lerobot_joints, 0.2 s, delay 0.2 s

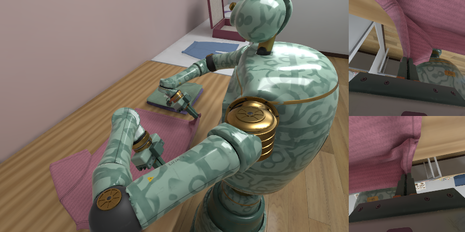R joints 65 42 -82 100 158 -135 111, 289 -203 91, -77 1 -64, -1 -100 -1, 4. L joints 87 59 -92 124 155 -122 110, 268 242 179, -59 -1 -81, 2 -100 -1, 4. Torso joints 337. Base. Camera 103 625 725, 27 -75 -61, -94 -35 2
{"right_j1.pos": 64.7, "right_j2.pos": 42.2, "right_j3.pos": -82.2, "right_j4.pos": 99.6, "right_j5.pos": 157.9, "right_j6.pos": -135.2, "right_j7.pos": 111.4, "right_grip.pos": 3, "left_j1.pos": 86.6, "left_j2.pos": 58.7, "left_j3.pos": -92.0, "left_j4.pos": 124.1, "left_j5.pos": 154.6, "left_j6.pos": -122.0, "left_j7.pos": 110.2, "left_grip.pos": 3, "t1.pos": 337.2, "forward.pos": 0.0, "left.pos": 0.0, "turn_left.pos": 0.0}

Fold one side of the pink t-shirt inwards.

{"right_j1.pos": 64.7, "right_j2.pos": 42.2, "right_j3.pos": -82.3, "right_j4.pos": 99.6, "right_j5.pos": 157.9, "right_j6.pos": -135.3, "right_j7.pos": 111.5, "right_grip.pos": 0, "left_j1.pos": 84.1, "left_j2.pos": 66.6, "left_j3.pos": -90.0, "left_j4.pos": 132.2, "left_j5.pos": 149.4, "left_j6.pos": -112.4, "left_j7.pos": 114.5, "left_grip.pos": 0, "t1.pos": 337.2, "forward.pos": 0.0, "left.pos": -0.1, "turn_left.pos": 0.0}
